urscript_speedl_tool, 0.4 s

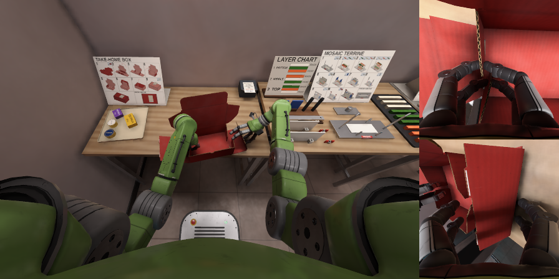R 171 671 439, -64 76 -14, 74 65 17, 104, tips 18 -60 147, 18 60 147, -18 60 147, -18 -60 147. L -109 684 387, -5 98 17, 97 1 23, 0, tips 19 -4 139, 18 -18 144, -18 -7 140, -18 7 140. Base. Head 0 57. Camera 723, 0 84 54, 100 0 0

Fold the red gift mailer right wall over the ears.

speedl(in_tool([0.000, 0.000, 0.000, 0.00, 0.00, 0.00]), a=5) # right
rq_move(44) # right
set_thumb([0.000, 0.000, 0.000]) # right
set_index([0.000, 0.000, 0.000]) # right
set_middle([0.000, 0.000, 0.000]) # right
set_ring([0.000, 0.000, 0.000]) # right
speedl(in_tool([0.000, 0.000, 0.000, 0.00, 0.00, 0.00]), a=5) # left
rq_move(255) # left
set_thumb([0.000, 0.000, 0.000]) # left
set_index([0.000, 0.000, 0.000]) # left
set_middle([0.000, 0.000, 0.000]) # left
set_ring([0.000, 0.000, 0.000]) # left
set_base([0.000, 0.000, 0.000])
set_head([0.00, 0.00])
